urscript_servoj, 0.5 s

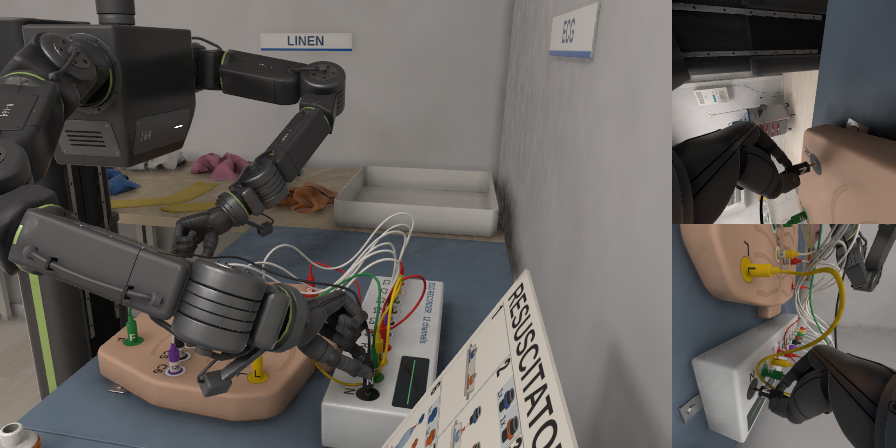R joints 41 64 -49 65 138 -58 -149, 575 -411 99, 76 15 -63, -16 99 4, 3, tips 13 27 104, 13 48 106, 5 37 56, -8 35 50, -18 34 45. L joints 85 5 -121 106 -29 24 25, 236 -168 79, 0 -77 -63, 100 -1 2, 3, tips 14 -27 105, 13 -48 106, 6 -37 56, -8 -35 49, -18 -34 45. Torso joints 731. Base. Camera 661 -945 431, -20 93 -30, 98 22 0
servoj([0.7095, 1.1243, -0.8490, 1.1352, 2.4118, -1.0038, -2.5961]) # right
rq_move(247) # right
set_thumb([0.013, 0.027, 0.104]) # right
set_index([0.013, 0.048, 0.106]) # right
set_middle([0.005, 0.037, 0.056]) # right
set_ring([-0.008, 0.035, 0.050]) # right
set_little([-0.018, 0.034, 0.045]) # right
servoj([1.4778, 0.0868, -2.1095, 1.8554, -0.5112, 0.4204, 0.4400]) # left
rq_move(245) # left
set_thumb([0.014, -0.027, 0.105]) # left
set_index([0.013, -0.048, 0.106]) # left
set_middle([0.006, -0.037, 0.056]) # left
set_ring([-0.008, -0.035, 0.049]) # left
set_little([-0.018, -0.034, 0.045]) # left
set_torso([0.731])
set_base([0.000, 0.000, 0.0000])

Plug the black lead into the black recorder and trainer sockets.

servoj([0.7059, 1.1075, -0.8482, 1.1114, 2.4101, -1.0085, -2.6112]) # right
rq_move(255) # right
set_thumb([0.016, 0.044, 0.098]) # right
set_index([0.016, 0.032, 0.100]) # right
set_middle([0.005, 0.037, 0.053]) # right
set_ring([-0.008, 0.036, 0.048]) # right
set_little([-0.018, 0.035, 0.044]) # right
servoj([1.4611, 0.0856, -2.1128, 1.8376, -0.5149, 0.4276, 0.4291]) # left
rq_move(255) # left
set_thumb([0.015, -0.043, 0.099]) # left
set_index([0.016, -0.032, 0.100]) # left
set_middle([0.006, -0.037, 0.054]) # left
set_ring([-0.008, -0.036, 0.047]) # left
set_little([-0.018, -0.035, 0.043]) # left
set_base([0.000, 0.000, -0.0003])
